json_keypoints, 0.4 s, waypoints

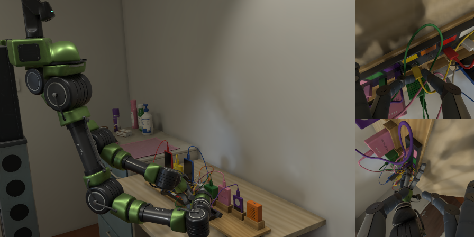R 463 -376 116, 29 86 -42, -64 -15 -75, 65, tips 0 -21 145, 12 102 130, -12 21 147. L 544 -220 60, 61 12 -78, 29 88 37, 57, tips 0 21 147, 12 -103 128, -12 -5 141. Base. Camera -201 -1519 748, 46 86 -23, 88 -48 -5
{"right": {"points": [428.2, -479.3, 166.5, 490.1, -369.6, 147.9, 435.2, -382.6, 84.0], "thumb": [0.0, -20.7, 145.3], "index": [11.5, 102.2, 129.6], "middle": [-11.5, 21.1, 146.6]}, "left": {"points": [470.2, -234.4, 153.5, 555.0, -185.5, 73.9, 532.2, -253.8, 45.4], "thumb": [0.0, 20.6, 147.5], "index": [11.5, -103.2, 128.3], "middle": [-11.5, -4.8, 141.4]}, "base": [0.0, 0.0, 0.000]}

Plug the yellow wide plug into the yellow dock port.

{"right": {"points": [427.8, -479.1, 166.8, 489.9, -369.4, 148.3, 434.7, -382.4, 84.1], "thumb": [0.0, -21.1, 145.9], "index": [11.5, 103.6, 127.9]}, "left": {"points": [470.2, -234.2, 147.7, 551.0, -189.7, 65.1, 535.1, -244.1, 42.8], "thumb": [0.0, -3.3, 137.6], "index": [11.5, -103.4, 128.2], "middle": [-11.5, 12.4, 131.1]}}
